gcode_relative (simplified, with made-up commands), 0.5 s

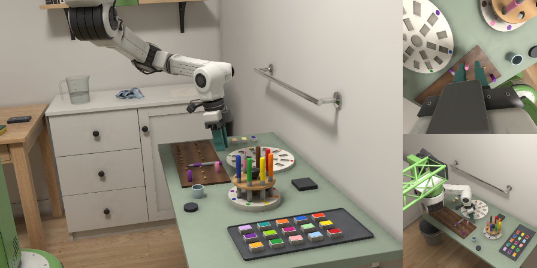R 680 1 872, 14 -9 -99, -52 -85 0, 23. Base. Camera 402 -1222 1334, 16 93 -32, 98 -19 -5

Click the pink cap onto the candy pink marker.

G91 G1 X-10.0 Y23.6 Z-38.0 A4.2 B6.5 C9.9 S23.4
